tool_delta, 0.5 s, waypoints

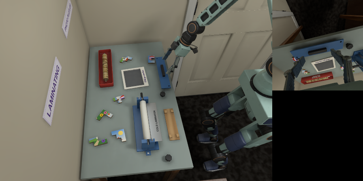R 164 842 782, -41 91 -2, 11 2 -99, 105. Base. Camera 925, -2 82 58, 100 2 0

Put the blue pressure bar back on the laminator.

R501500540500500504500 B500500500
